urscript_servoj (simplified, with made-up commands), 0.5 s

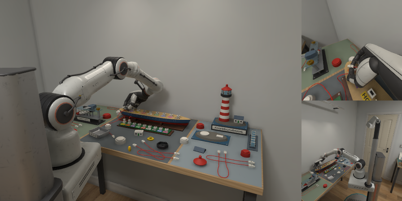R joints 24 67 51 31 86 -83, 767 -70 58, -27 59 -76, 91 41 0, 0, tips 25 53 154, 26 80 156, 9 63 91, -15 60 81, -31 58 74. Torso joints 554. Base. Camera -574 -410 534, 95 11 -29, 11 -99 -2
servoj([0.4149, 1.1745, 0.8899, 0.5467, 1.5029, -1.4442])
rq_move(255)
set_thumb([0.025, 0.053, 0.154])
set_index([0.026, 0.080, 0.156])
set_middle([0.009, 0.063, 0.091])
set_ring([-0.015, 0.060, 0.081])
set_little([-0.031, 0.058, 0.074])
set_torso([0.554])
set_base([0.000, 0.000, 0.0000])

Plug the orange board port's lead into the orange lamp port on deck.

servoj([0.4154, 1.1623, 0.8929, 0.5399, 1.5110, -1.4383])
set_thumb([0.028, 0.076, 0.141])
set_index([0.031, 0.057, 0.142])
set_middle([0.009, 0.064, 0.090])
set_ring([-0.014, 0.062, 0.079])
set_little([-0.031, 0.059, 0.072])
set_base([0.000, 0.000, 0.0001])
